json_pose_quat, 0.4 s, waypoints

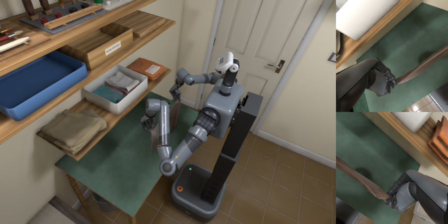R 388 -137 295, -43 0 -90, 90 -2 -43, 0, tips 17 32 123, 24 49 125, 6 48 125, -13 48 121. L 391 230 317, -43 2 -90, -90 2 43, 0, tips 13 -48 120, 24 -48 123, 6 -60 125, -13 -50 121. Base. Camera -58 998 1365, 29 -64 -71, -88 -47 7
{"right": {"position": [0.388, -0.137, 0.295], "rotation": [0.157, -0.696, -0.683, 0.156], "gripper": 0.000, "thumb": [0.017, 0.032, 0.123], "index": [0.024, 0.049, 0.125], "middle": [0.006, 0.048, 0.125], "ring": [-0.013, 0.048, 0.121]}, "left": {"position": [0.391, 0.230, 0.317], "rotation": [0.151, 0.681, -0.698, -0.162], "gripper": 0.000, "thumb": [0.013, -0.048, 0.120], "index": [0.024, -0.048, 0.123], "middle": [0.006, -0.060, 0.125], "ring": [-0.013, -0.050, 0.121]}, "base": [0.000, 0.000, 0.000]}

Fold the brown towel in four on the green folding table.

{"right": {"position": [0.382, -0.138, 0.295], "rotation": [0.168, -0.694, -0.680, 0.167], "thumb": [0.021, 0.064, 0.109], "index": [0.022, 0.029, 0.114], "middle": [0.006, 0.037, 0.119], "ring": [-0.013, 0.047, 0.121]}, "left": {"position": [0.386, 0.229, 0.317], "rotation": [0.163, 0.678, -0.696, -0.174], "thumb": [0.021, -0.069, 0.108], "index": [0.022, -0.033, 0.115], "middle": [0.006, -0.051, 0.120]}}
